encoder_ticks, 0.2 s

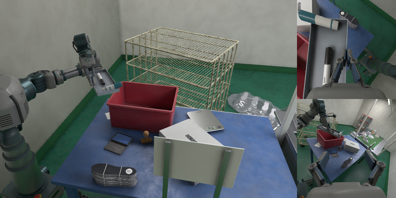R joints 96 54 -4 138 -78 82 18, 296 -165 1285, 63 76 -16, 74 -53 41, 96. L joints 98 57 -38 117 -77 102 20, 439 223 1133, 41 -40 -82, -70 -71 0, 2. Torso joints 235. Base. Camera 1058 -619 1662, -30 79 -53, 94 35 0
3139,2664,2004,3614,1161,2986,2258,96,3159,2696,1619,3382,1175,3211,2271,2,235,0,0,2048

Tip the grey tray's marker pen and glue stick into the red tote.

3136,2665,2007,3613,1162,2986,2255,96,3160,2694,1618,3382,1172,3211,2272,0,235,22,58,1989
